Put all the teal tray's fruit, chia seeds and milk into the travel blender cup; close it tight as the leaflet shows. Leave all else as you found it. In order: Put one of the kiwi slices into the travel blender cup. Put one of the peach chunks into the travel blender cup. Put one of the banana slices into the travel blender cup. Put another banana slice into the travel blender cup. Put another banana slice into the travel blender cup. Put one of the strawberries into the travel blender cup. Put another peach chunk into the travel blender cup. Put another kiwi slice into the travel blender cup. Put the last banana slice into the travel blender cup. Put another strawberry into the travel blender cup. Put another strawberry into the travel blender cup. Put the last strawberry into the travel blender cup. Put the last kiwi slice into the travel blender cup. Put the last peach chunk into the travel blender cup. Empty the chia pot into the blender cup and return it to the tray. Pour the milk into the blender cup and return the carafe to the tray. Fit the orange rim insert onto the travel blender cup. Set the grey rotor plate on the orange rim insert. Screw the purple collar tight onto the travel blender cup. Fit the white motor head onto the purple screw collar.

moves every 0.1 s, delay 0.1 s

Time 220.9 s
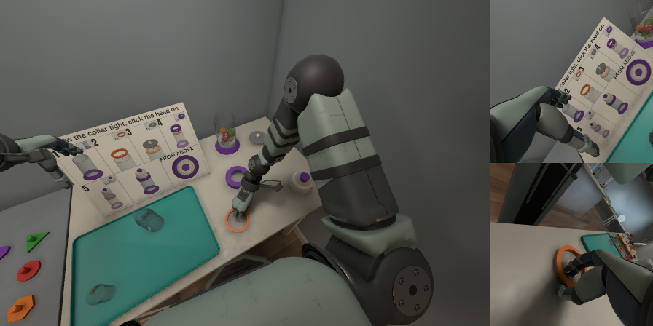C554 R500651302500600500440500420025t513520604i520558605m506558605r491534556e529537314 L399579302500600500535500406081t513510603i518411604m503411605r489410602e390530215 E480554

hold
hold
hold
hold
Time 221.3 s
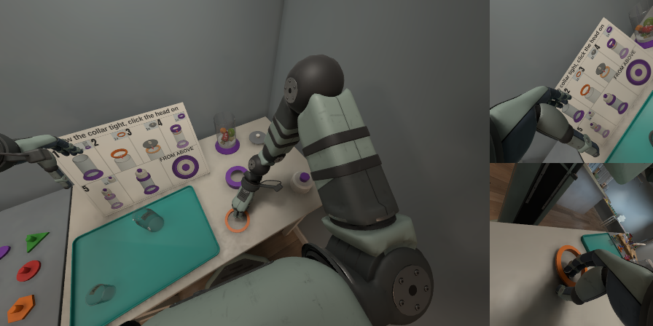C554 R500651302500600500440500420025t513521604i520558605m506558605r491534556e529537314 L399579302500600500535500406081t513510603i518411604m503411605r489410602e390530215 E480554

R501498499500501500500
R501497498t500501500i500499500m500498500
Rt500504500i500496500m500495500
Rm500495500
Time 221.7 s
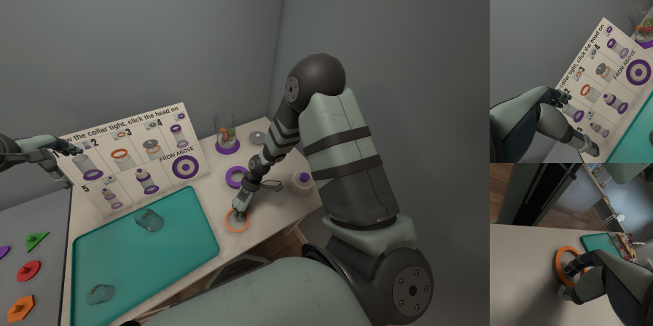C554 R500650302500600500439500421024t513521604i520558605m506557605r491534556e529537314 L399579302500600500535500406081t513510603i518411604m503411605r489410602e390530215 E480554

Rt500504500i500496500m500495500
Rt500504500i500495500m500495500
Rm500495500
Rt500503500i500495500m500495500
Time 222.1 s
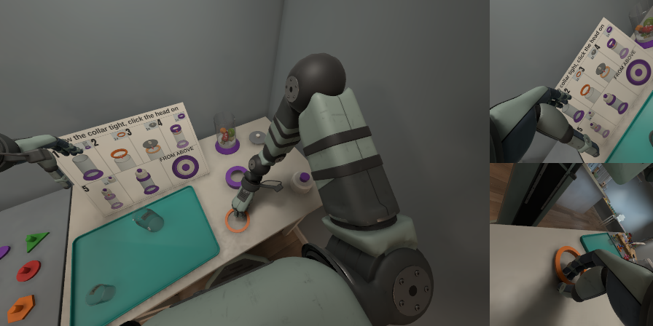C554 R500650302500600500439500421013t513526604i520552605m506551605r491534556e529537314 L399579302500600500535500406081t513510603i518411604m503411605r489410602e390530215 E480554

Rt500504500i500495500m500494500
Ri500495500m500494500
Rt499499500i500495500m500500499
Rt500503499i500499499m499498498
